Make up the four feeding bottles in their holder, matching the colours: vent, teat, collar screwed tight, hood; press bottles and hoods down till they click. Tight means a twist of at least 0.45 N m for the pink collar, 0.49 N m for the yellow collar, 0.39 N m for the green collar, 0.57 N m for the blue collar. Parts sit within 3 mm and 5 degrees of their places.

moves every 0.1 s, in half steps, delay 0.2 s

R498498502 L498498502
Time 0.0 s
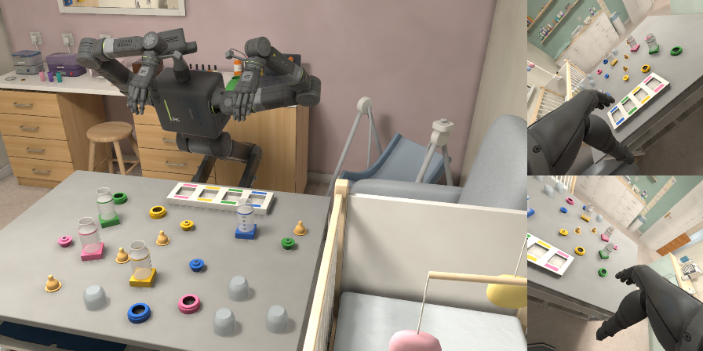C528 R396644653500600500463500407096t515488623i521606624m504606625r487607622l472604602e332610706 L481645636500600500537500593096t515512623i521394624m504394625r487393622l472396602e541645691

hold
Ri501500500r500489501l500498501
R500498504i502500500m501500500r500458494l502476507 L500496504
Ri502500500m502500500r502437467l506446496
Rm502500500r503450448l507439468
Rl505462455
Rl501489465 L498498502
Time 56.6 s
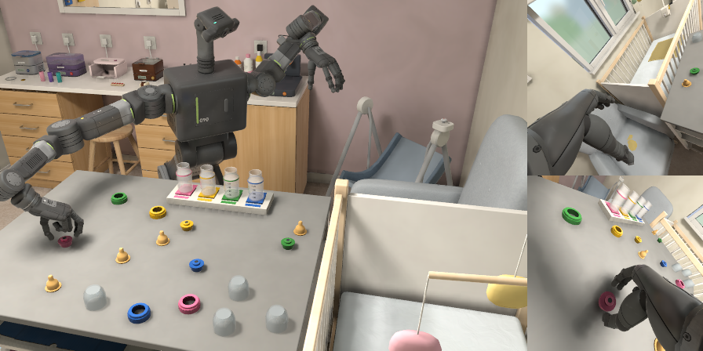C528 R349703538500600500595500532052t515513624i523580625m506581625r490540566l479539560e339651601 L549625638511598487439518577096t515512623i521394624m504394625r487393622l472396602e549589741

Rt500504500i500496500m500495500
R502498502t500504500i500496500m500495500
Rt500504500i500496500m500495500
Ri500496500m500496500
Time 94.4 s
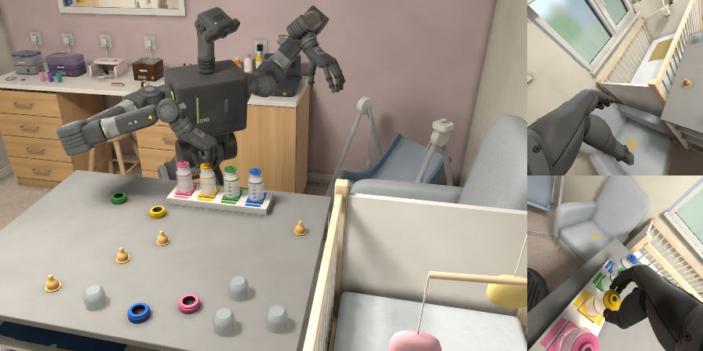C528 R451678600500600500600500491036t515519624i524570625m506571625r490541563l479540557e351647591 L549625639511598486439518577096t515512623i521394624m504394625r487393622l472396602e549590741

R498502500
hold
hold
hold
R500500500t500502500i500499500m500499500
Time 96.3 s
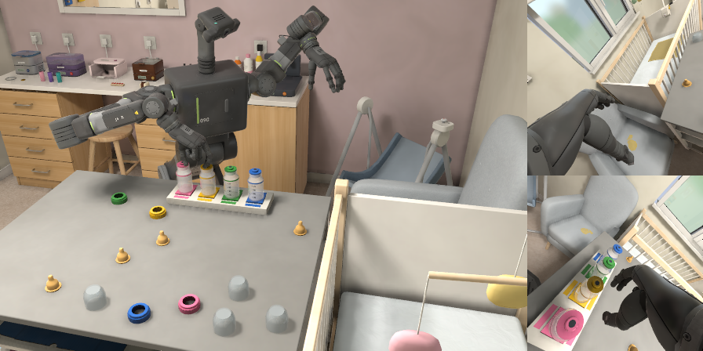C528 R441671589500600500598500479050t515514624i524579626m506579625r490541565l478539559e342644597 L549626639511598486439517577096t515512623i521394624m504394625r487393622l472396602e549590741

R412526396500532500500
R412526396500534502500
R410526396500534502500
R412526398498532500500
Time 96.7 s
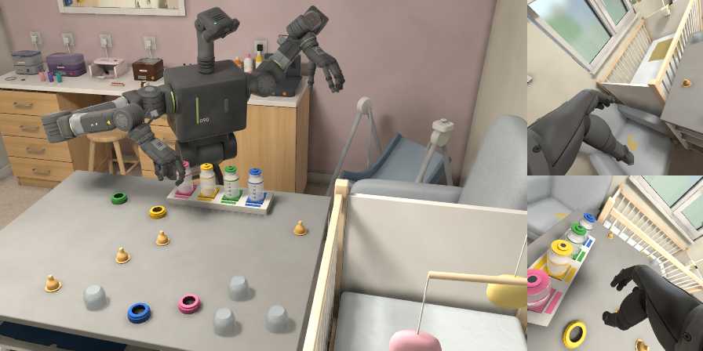C528 R423675568501600500591499458050t515514624i524579626m506579625r490541566l478539559e332644608 L549625639511598486439518577096t515512623i521394624m504394625r487393622l472396602e549590741

R412526396498532500500
R412526394498532502500
R416526399498532502500
R414526396498532500500
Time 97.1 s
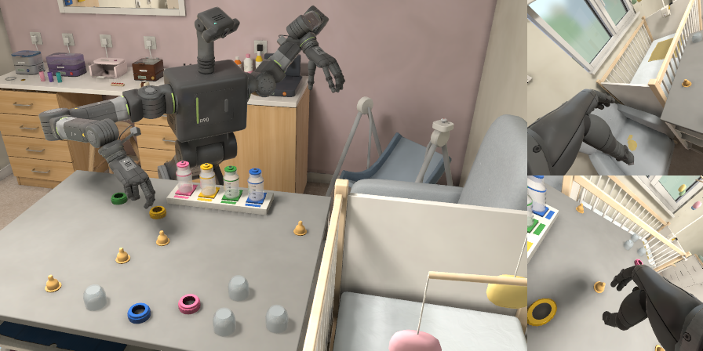C528 R405681546501600500578500438050t515514624i524579626m506579625r490541566l478539559e329644612 L549625639511598486439518577096t515512623i521394624m504394625r487393622l472396602e549590741

R414526398500532500500e517504477
R412524396500534500500e525504467
R414524394498534502500
R416526397498532502500
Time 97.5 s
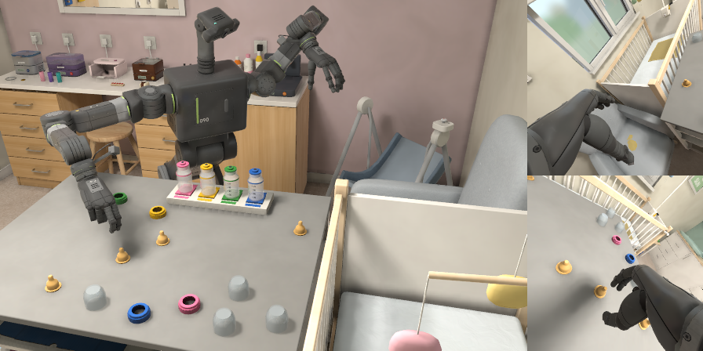C528 R387687525501600501563500422050t515514624i524579626m506579625r490541566l478539559e331646609 L549625639511598486439518577096t515512623i521394624m504394625r487393622l472396602e549590741

R416526399498532502500
R424522407498530502500
R435516417498526502500
R458510442498518500500
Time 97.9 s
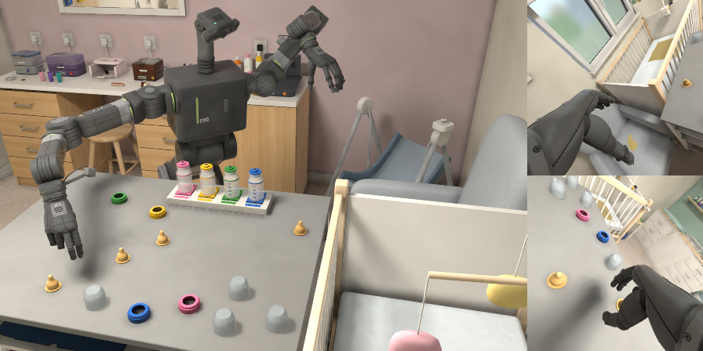C528 R369692504500600501543500410050t515514624i524579626m506579625r490541566l478539559e339648600 L549625638511598486439518577096t515512623i521394624m504394625r487393622l472396602e549590741

R479504467498510500500
R492498488498504502500
hold
hold
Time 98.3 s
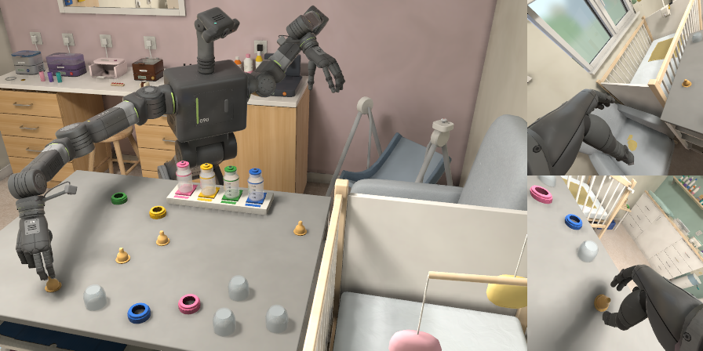C528 R358696492501600501530500405050t515514624i524579626m506579625r490541566l478539559e351650591 L549625638511598487439517577096t515512623i521394624m504394625r487393622l472396602e549590741

hold
hold
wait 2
R504494502
hold
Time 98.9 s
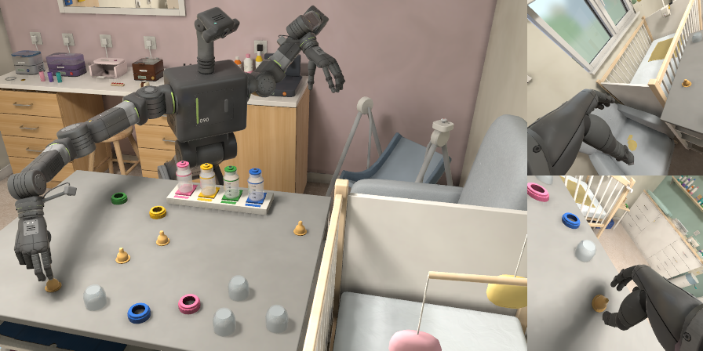C528 R358696491500600500530500405050t515514624i524579626m506579625r490541566l478539559e351650591 L549625638511598487439517577096t515512623i521394624m504394625r487393622l472396602e549590741

hold
hold
R502510502t500505500i500495500m500495500
R502524502
R502540502t500505500i500494500m500495500
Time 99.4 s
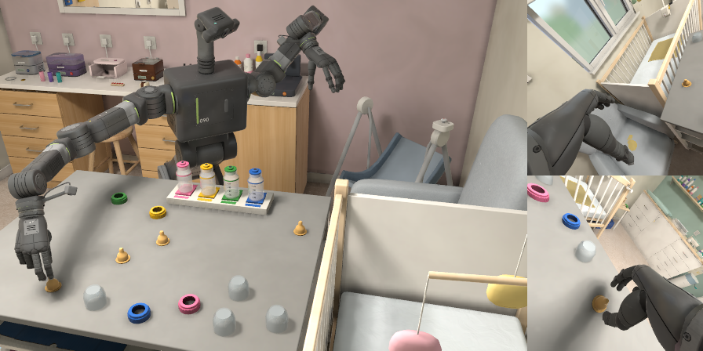C528 R358696491500600500530500404050t515515624i524579626m506579625r490541566l478539559e351650591 L549625638511598487439517577096t515512623i521394624m504394625r487393622l472396602e549590741

R500544502t500504500i500494500m500495500
R500540502t500504500i500494500m500495500
R500528502t500504500i500494500m500495500
R502514502t500504500i500494500m500495500
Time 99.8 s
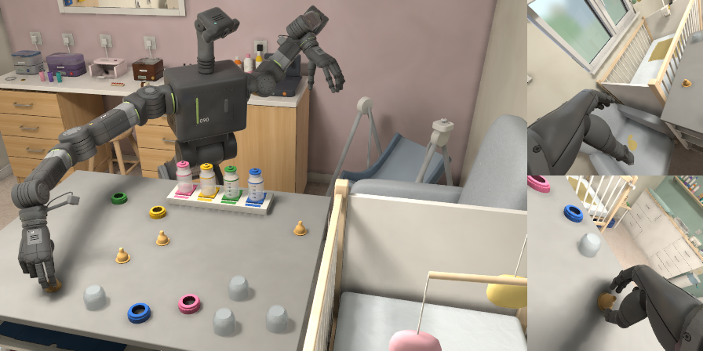C528 R358704491500600500530500405036t515520625i524571626m506572625r490541566l478539559e352653591 L549625638511598487439517577096t515512623i521394624m504394625r487393622l472396602e549590741

R502504502t500505500i500494500m500495500
Rt500505500i500494500m500495500
Rt500501500i500499500m500495500
Rt500503499i499497499m500499499
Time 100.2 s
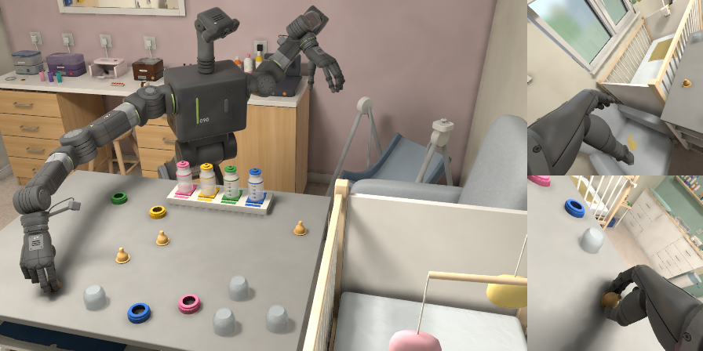C528 R358707491500600500530500405026t515525625i524564626m506566625r490541566l478539559e352655591 L549625638511598487439518577096t515512623i521394624m504394625r487393622l472396602e549590741

Rt501508498i499496499m500498499r500500499l501500499
R502494502t501513497i499494498m500497498r500500497l501500497
R506486508500498500500t501510498i499495499
R515472525500490500500r500500497l501500497e467484521
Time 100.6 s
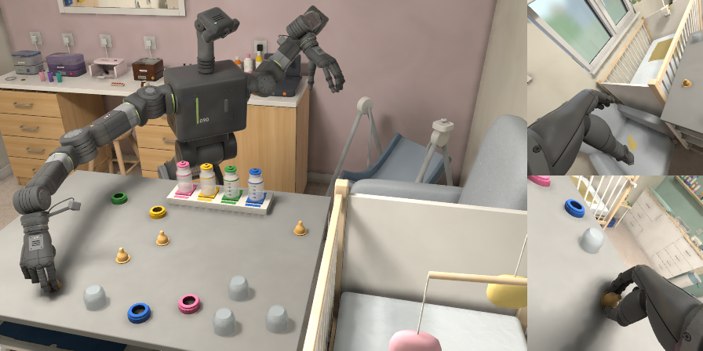C528 R358707491500600500530500405024t515525624i524563626m506565625r490541565l479539559e352655591 L549625638511598487439517577096t515512623i521394624m504394625r487393622l472396602e549590741

R528460545500482500500r500500497l501501498
R543454572500474500500t501510498i499494498l501501498
R556452592500466500500t501511498m500496499r500500497l500500498
R566452605500460498500t501512498i499493498l500500498
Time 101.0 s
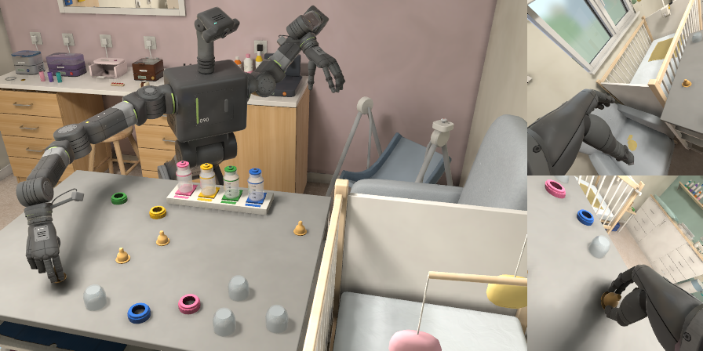C528 R362702497500600500538500407023t515526624i524563626m507565625r490540561l479540555e347652594 L549625638511598487439517577096t515512623i521394624m504394625r487393622l472396602e549590741

R570456609500456498500t501512497m499495498r500501497l500500498
R572458611502456498500l500501498
R570460609502456500500
R570458609502456500500r499501499l500501499
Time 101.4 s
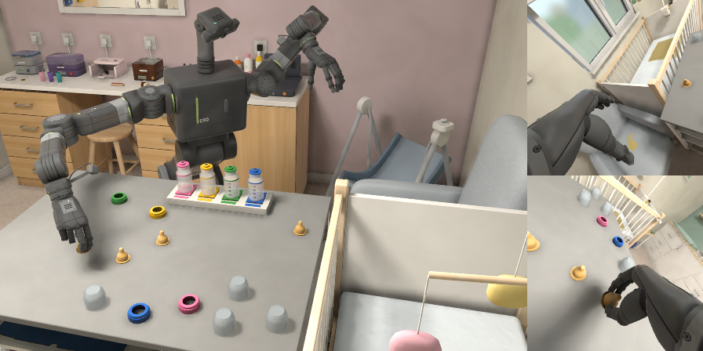C528 R375693518500600499562500421023t515526625i524563626m506565625r490541558l479540553e333648607 L549625638511598487439517577096t515512623i521394624m504394625r487393622l472396602e549589741

R572458611502456498500
R570460611502456498500
R570460609500456498500r500501499l500501499
R570460609500456500500
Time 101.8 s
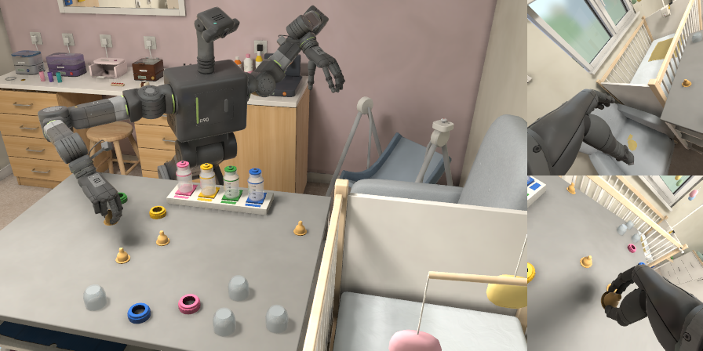C528 R389686540500600500582500443023t515526624i524563626m506565625r490542557l478541551e327644616 L549625639511598487439517577096t515512623i521394624m504394625r487393622l472396602e549589741

R572458609502456500500
R572460607502456500500
R572458609502456498500
R570460607502456498500
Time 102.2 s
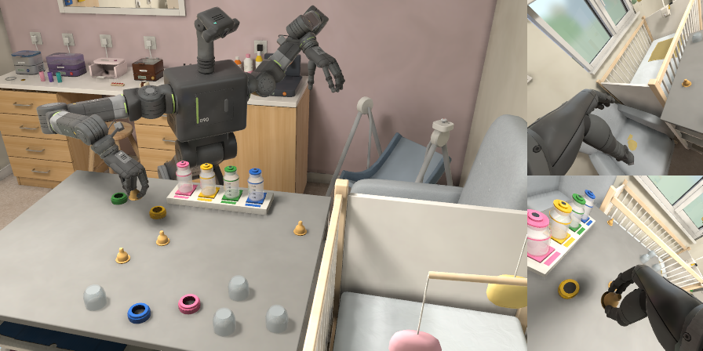C528 R403678562499600500596500471023t515526624i524563626m506565625r490543556l478542551e324642620 L549625639511598487439518577096t515512623i521394624m504394625r487393622l472396602e549589741

R570460609502456498500
R572464607500456500500
R570472605500458500500e530504451
R562488593502462498500
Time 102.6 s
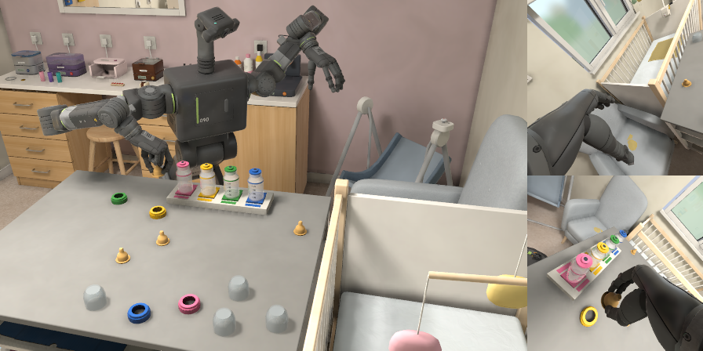C528 R417670584500600500600500501023t515526624i524563626m506565625r490543556l478542551e326642616 L549625639511598487439518577096t515512623i521394624m504394625r487393622l472396602e549589741

R551502578502468498500
R536510555502478500500
R521510531500488500500
R510506512
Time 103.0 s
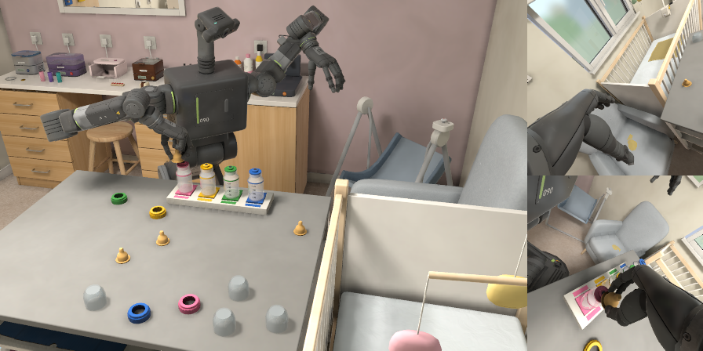C528 R428669603500600500597500526023t515526624i524563626m506565625r490543556l478542551e332643607 L549625639511598487439518577096t515512623i521394624m504394625r487393622l472396602e549590741

R504502504502498498500
hold
hold
hold
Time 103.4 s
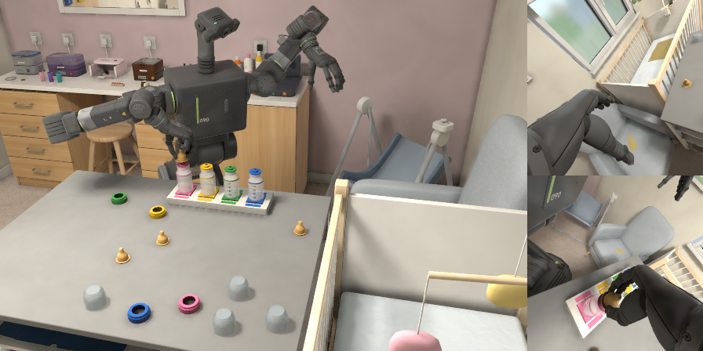C528 R430670605500600500596500529023t515526624i524563626m506565625r490543556l478542551e335644605 L549625639511598486439518577096t515512623i521394624m504394625r487393622l472396602e549590741

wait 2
R498500498
hold
R500500498
Rt500512497m501496499
hold
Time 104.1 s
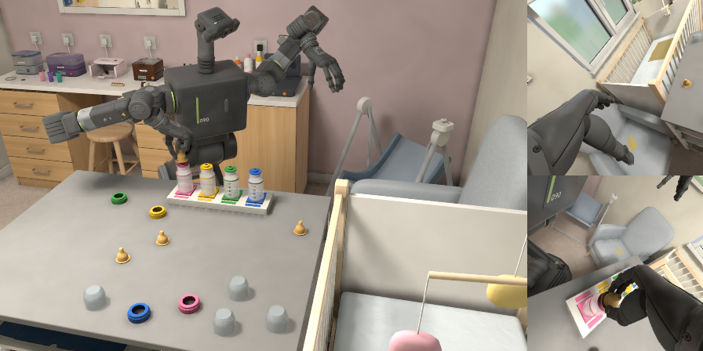C528 R430671605500600501596499529023t515526624i524563626m506565625r490543556l478542551e334644605 L549625639511598486439518577096t515512623i521394624m504394625r487393622l472396602e549590741

hold
R500504500498500500500
R502510502498500502500
R502516502
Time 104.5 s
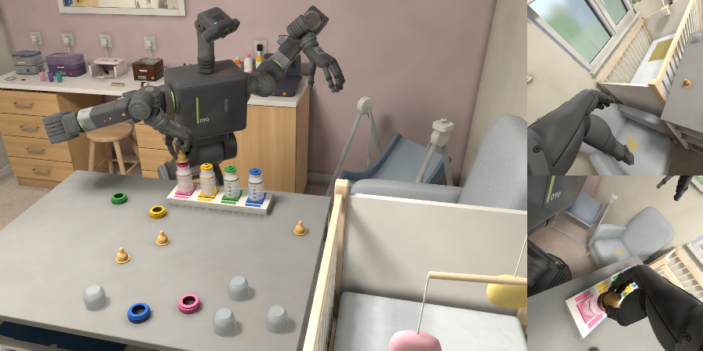C528 R430671605500600501596499529023t514526624i524563626m507565625r490543556l478542551e334644605 L549625639511598486439518577096t515512623i521394624m504394625r487393622l472396602e549590741

R502516502
R500512500
R500506500
hold
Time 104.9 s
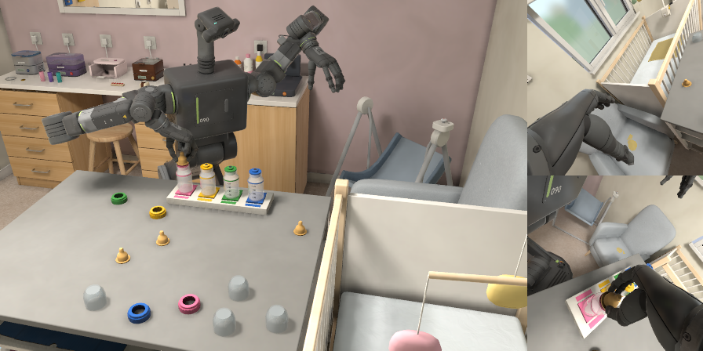C528 R430674605499600500596501529023t514526624i524563626m507565625r490543556l478542551e334645605 L549625639511598486439518577096t515512623i521394624m504394625r487393622l472396602e549590741

hold
Rt501506499i499496499m500497499
Rt501500500i500500501m500500501
Rt500499500i500501500m500501500
Rt500499500i500502500m500502500
R500498500t500498499i500502499m500503499
Rt500497500i500503500m500503500
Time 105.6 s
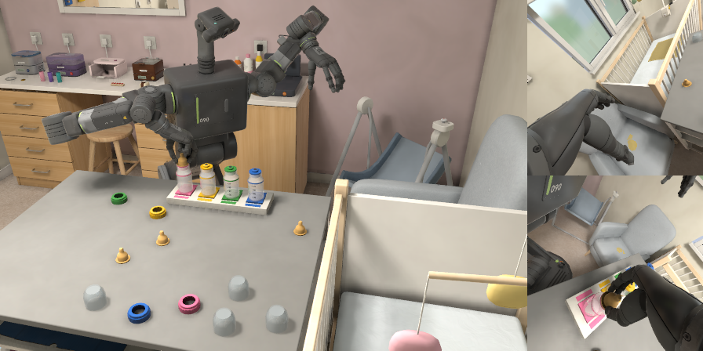C528 R430674605500600500596500529025t514525624i524564626m507566626r490543556l478542551e334645605 L549625639511598486439518577096t515512623i521394624m504394625r487393622l472396602e549590741

R500492500t500492500i500510500m500508500r500500503l500498503
R500484500t501490500i500514499m500511500r500499504
R498462496t501493500i500511499r500498507l501498506
R496444488l501500504
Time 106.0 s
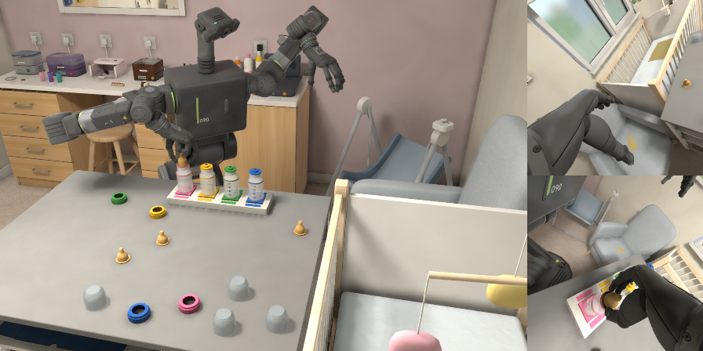C528 R430674605499600500596501529034t514521624i524569626m507570625r490542557l478541551e334645605 L549625639511598486439518577096t515512623i521394624m504394625r487393622l472396602e549590741

R489440468r500500503l501500502
R480452445r500500502l500500502
R467484419i499500500r500500502
R460514400l500500502
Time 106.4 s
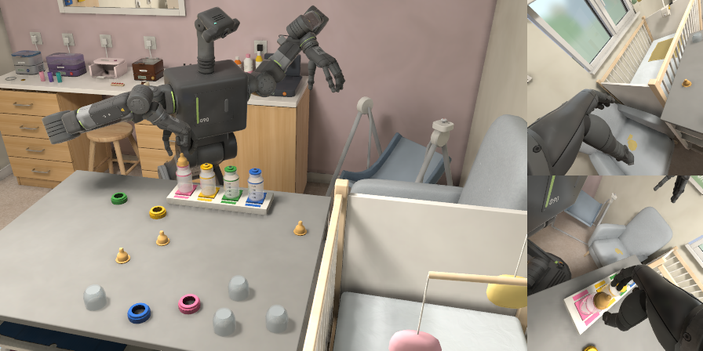C528 R429665602500600499596500529051t515514624i524580625m507579625r490541563l479540557e336643603 L549625639511598486439518577096t515512623i521394624m504394625r487393622l472396602e549590741

R456538392500502500500r500500502
R458546390
R458550390l501499501e506506494
R458550392
